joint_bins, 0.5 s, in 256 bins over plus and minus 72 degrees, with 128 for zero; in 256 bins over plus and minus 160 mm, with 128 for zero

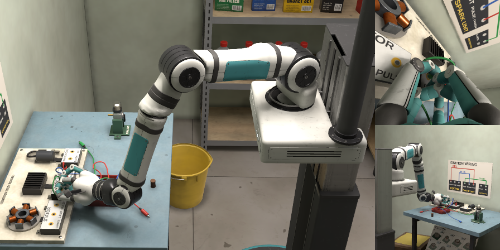R joints -24 73 88 54 -65 67, 762 108 64, 88 -41 -23, -39 -91 12, 9, tips 0 -5 137, -16 5 115, 7 14 133, -6 16 136, 20 8 90. Torso joints 808. Base. Camera 377 1340 1145, -1 -82 -57, -100 0 1

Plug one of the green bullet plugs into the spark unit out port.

128 131 126 128 128 128 0 128 128 128 128 128 128 128 128 128 128 128 128 128 128 128 128 128 128 128
